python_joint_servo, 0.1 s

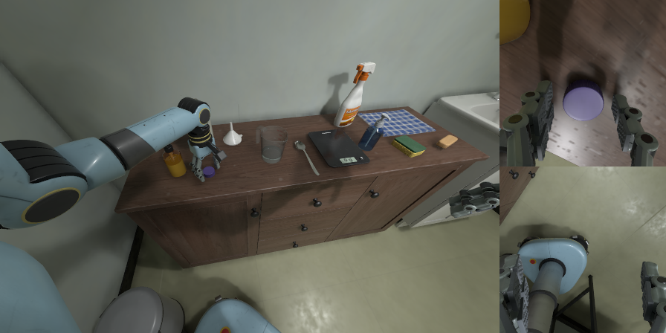R joints 29 0 82 0 -113 0, 509 -241 975, -5 0 -100, 0 -100 0, 104. L joints 6 23 79 23 -86 75, 396 408 814, -1 0 -100, 98 -18 -1, 61. Torso joints 603. Camera 136 46 1283, 56 40 -73, 58 -82 0
right.servo_j([0.504, 0.001, 1.436, 0.004, -1.981, 0.001])
right.gripper.move(0.104)
left.servo_j([0.112, 0.396, 1.376, 0.397, -1.505, 1.314])
left.gripper.move(0.061)
torso.move(0.603)

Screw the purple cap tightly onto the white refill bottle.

left.servo_j([0.112, 0.397, 1.377, 0.398, -1.507, 1.314])
left.gripper.move(0.021)
